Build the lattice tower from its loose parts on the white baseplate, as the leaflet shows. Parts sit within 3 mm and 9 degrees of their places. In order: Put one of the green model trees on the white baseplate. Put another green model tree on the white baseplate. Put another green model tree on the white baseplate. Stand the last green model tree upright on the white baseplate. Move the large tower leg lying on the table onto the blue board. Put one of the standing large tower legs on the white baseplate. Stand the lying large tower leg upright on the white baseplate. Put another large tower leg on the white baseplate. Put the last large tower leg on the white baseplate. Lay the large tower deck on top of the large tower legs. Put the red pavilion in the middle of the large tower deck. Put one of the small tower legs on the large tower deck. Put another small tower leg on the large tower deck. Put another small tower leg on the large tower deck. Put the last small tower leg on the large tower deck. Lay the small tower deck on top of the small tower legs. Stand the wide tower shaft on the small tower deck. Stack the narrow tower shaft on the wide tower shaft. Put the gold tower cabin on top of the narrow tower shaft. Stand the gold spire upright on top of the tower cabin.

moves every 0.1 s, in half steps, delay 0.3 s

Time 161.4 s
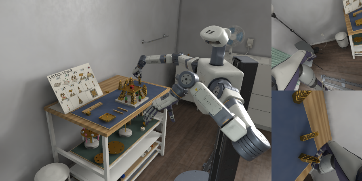C523 R510679754535584541408523533006t515531625i516561626m507544574r490541566l479539559e588616693 L527623463500600500600500501096t515512623i521394624m504394625r487393622l472396602e603618414

R500486500m500500497r500500497l501500497
R500468498t501517494i502484494m500500497r500500497l501501498
R501444494500502500500t501516495m500500497l501501498
R504428482m500500497r500500497l500500498
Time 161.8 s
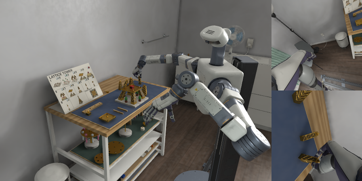C523 R510679754535584541408523533004t515532624i516559625m507544571r490541563l479539557e588616693 L527623463500600500600500501096t515512623i521394624m504394625r487393622l472396602e603618414

R506420458500504500500i503484494m500500497l500500498
R512426433500506500500m500500497r500501497l500500498
R514442411500506500500
R518458395500508500500t502516495m500500497r500501498l500501498
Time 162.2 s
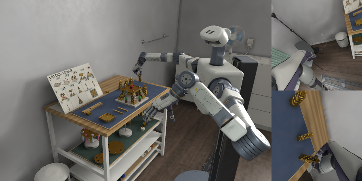C523 R510670753535584541408523533004t515533624i516559625m507544568r490541560l479540554e590614694 L527623463500600500600500501096t515512623i521394624m504394625r487393622l472396602e604618414

R518472389498508498500
R517476387498508498500
R514478389498508498500m500501499r499501499l500501499
R509478386498508500500
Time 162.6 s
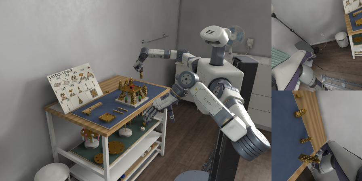C523 R513658738536584540410522537004t515533624i516559625m507544565r490541557l479540552e598610695 L528623463500600500600500501096t515512623i521394624m504394625r487393622l472396602e604618414

R501476386498508500500
R493474385500508498500
R485476384500508498500
R476476387498508498500e435504488 Le500498500
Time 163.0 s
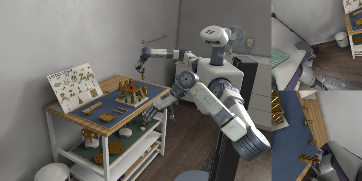C523 R516653716538584537412522541004t515533624i516559625m507545563r490542556l478542551e601609696 L527623463500600500600500501096t515512623i521394624m504394625r487393622l472396602e604618414

R468476389498508498500e419504482
R462474394498508498500e412500478
R456476393500506500500
R451474397500508500500
